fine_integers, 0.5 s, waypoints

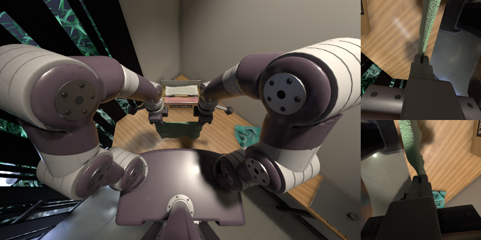R 284 -99 1094, 1 0 -100, 100 0 1, 5. L 282 98 1094, 1 0 -100, -100 0 -1, 3. Base. Head 0 63. Camera 4 0 1659, 45 0 -89, 0 -100 0
28437,-9860,109375,22191,22198,138,454,28174,9750,109370,-22165,22239,-85,297,0,0,0,25,10985

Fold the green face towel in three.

26677,-9859,106664,22190,22160,114,0,26354,9856,106608,-22150,22231,-31,290,-11,-1,0,34,10983
